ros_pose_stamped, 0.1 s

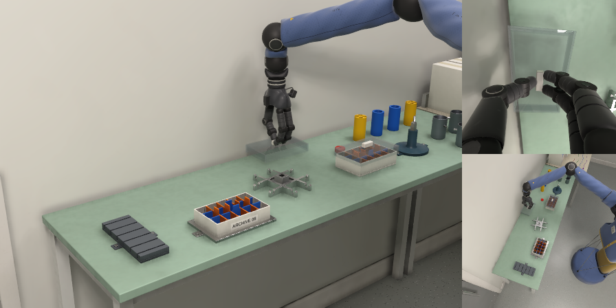R 908 -525 67, -4 1 -100, -90 43 4, 9, tips 0 -15 176, 15 17 178, -15 16 178. Base. Camera 29 1232 794, 48 -79 -37, -86 -52 -1
pose: {position: {x: 0.9078, y: -0.5251, z: 0.0670}, orientation: {x: 0.535, y: -0.845, z: -0.014, w: 0.013}}
gripper: {position: 0.0092}
thumb: {thumb_x: 0.0000, thumb_y: -0.0152, thumb_z: 0.1762}
index: {index_x: 0.0152, index_y: 0.0166, index_z: 0.1776}
middle: {middle_x: -0.0152, middle_y: 0.0165, middle_z: 0.1775}
base: {forward: 0.0000, left: 0.0000, turn_left: 0.000}

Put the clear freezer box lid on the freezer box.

pose: {position: {x: 0.9027, y: -0.5052, z: 0.1041}, orientation: {x: 0.535, y: -0.845, z: -0.014, w: 0.012}}
gripper: {position: 0.0000}
thumb: {thumb_x: 0.0000, thumb_y: -0.0048, thumb_z: 0.1718}
index: {index_x: 0.0152, index_y: 0.0080, index_z: 0.1745}
middle: {middle_x: -0.0152, middle_y: 0.0090, middle_z: 0.1747}
base: {forward: -0.0001, left: 0.0000, turn_left: 0.000}
